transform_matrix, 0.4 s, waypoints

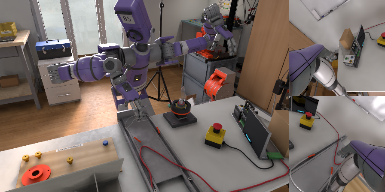R 483 -202 166, -2 5 -100, 96 28 0, 96, tips 15 -12 123, 21 104 125, 4 107 125, -12 107 122. L 380 372 335, 0 0 -100, -94 -34 0, 96, tips 15 12 123, 21 -106 124, 4 -106 125, -13 -107 122. Base. Camera 1212 -469 688, -79 35 -50, 41 91 -1
right matrix: -0.278 0.960 -0.015 0.483 0.959 0.279 0.055 -0.202 0.057 0.001 -0.998 0.166; gripper: 0.096; thumb: 0.015 -0.012 0.123; index: 0.021 0.104 0.125; middle: 0.004 0.107 0.125; ring: -0.012 0.107 0.122
left matrix: 0.339 -0.941 -0.002 0.380 -0.941 -0.339 -0.003 0.372 0.002 0.003 -1.000 0.335; gripper: 0.096; thumb: 0.015 0.012 0.123; index: 0.021 -0.106 0.124; middle: 0.004 -0.106 0.125; ring: -0.013 -0.107 0.122
base: 0.000 0.000 0.000

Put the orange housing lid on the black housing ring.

right matrix: 0.195 0.981 0.009 0.497 0.980 -0.195 0.035 -0.321 0.036 0.002 -0.999 0.167; thumb: 0.015 -0.013 0.123; index: 0.021 0.105 0.124; middle: 0.004 0.108 0.125; ring: -0.012 0.107 0.121
left matrix: 0.339 -0.941 -0.002 0.380 -0.941 -0.339 -0.002 0.372 0.001 0.003 -1.000 0.335
